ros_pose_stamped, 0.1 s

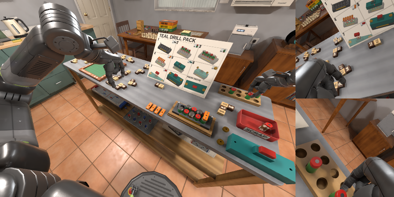R 670 -377 21, 0 0 -100, 100 8 0, 8, tips 15 30 124, 15 61 126, 7 44 65, -10 40 58, -21 40 53. L 422 259 170, 0 -1 -100, -100 1 0, 39, tips 15 -9 124, 15 -84 125, 6 -43 74, -10 -40 66, -21 -39 60. Base. Head 18 40. Camera 136 26 415, 64 24 -73, 31 -95 -4
right_pose: {position: {x: 0.6697, y: -0.3774, z: 0.0213}, orientation: {x: 0.678, y: 0.735, z: -0.001, w: 0.000}}
right_gripper: {position: 0.0075}
right_thumb: {thumb_x: 0.0154, thumb_y: 0.0300, thumb_z: 0.1243}
right_index: {index_x: 0.0153, index_y: 0.0612, index_z: 0.1258}
right_middle: {middle_x: 0.0069, middle_y: 0.0438, middle_z: 0.0652}
right_ring: {ring_x: -0.0096, ring_y: 0.0403, ring_z: 0.0580}
right_little: {little_x: -0.0214, little_y: 0.0401, little_z: 0.0526}
left_pose: {position: {x: 0.4215, y: 0.2595, z: 0.1703}, orientation: {x: 0.705, y: -0.710, z: 0.003, w: 0.001}}
left_gripper: {position: 0.0392}
left_thumb: {thumb_x: 0.0154, thumb_y: -0.0094, thumb_z: 0.1245}
left_index: {index_x: 0.0154, index_y: -0.0837, index_z: 0.1255}
left_middle: {middle_x: 0.0062, middle_y: -0.0434, middle_z: 0.0740}
left_ring: {ring_x: -0.0101, ring_y: -0.0400, ring_z: 0.0660}
left_little: {little_x: -0.0213, little_y: -0.0389, little_z: 0.0600}
base: {forward: 0.0000, left: 0.0000, turn_left: 0.000}
head: {pan: 0.314, tilt: 0.700}

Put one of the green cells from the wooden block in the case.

right_pose: {position: {x: 0.6696, y: -0.3771, z: 0.0253}, orientation: {x: 0.678, y: 0.735, z: -0.001, w: 0.001}}
right_gripper: {position: 0.0000}
right_thumb: {thumb_x: 0.0173, thumb_y: 0.0477, thumb_z: 0.1185}
right_index: {index_x: 0.0184, index_y: 0.0432, index_z: 0.1196}
right_middle: {middle_x: 0.0069, middle_y: 0.0443, middle_z: 0.0635}
right_ring: {ring_x: -0.0097, ring_y: 0.0408, ring_z: 0.0575}
right_little: {little_x: -0.0211, little_y: 0.0404, little_z: 0.0521}
left_pose: {position: {x: 0.4216, y: 0.2594, z: 0.1703}, orientation: {x: 0.705, y: -0.710, z: 0.004, w: 0.002}}
left_gripper: {position: 0.0390}
left_thumb: {thumb_x: 0.0161, thumb_y: -0.0100, thumb_z: 0.1244}
left_index: {index_x: 0.0154, index_y: -0.0835, index_z: 0.1255}
left_middle: {middle_x: 0.0063, middle_y: -0.0435, middle_z: 0.0739}
left_ring: {ring_x: -0.0101, ring_y: -0.0396, ring_z: 0.0657}
left_little: {little_x: -0.0210, little_y: -0.0388, little_z: 0.0599}
base: {forward: 0.0001, left: 0.0002, turn_left: 0.000}
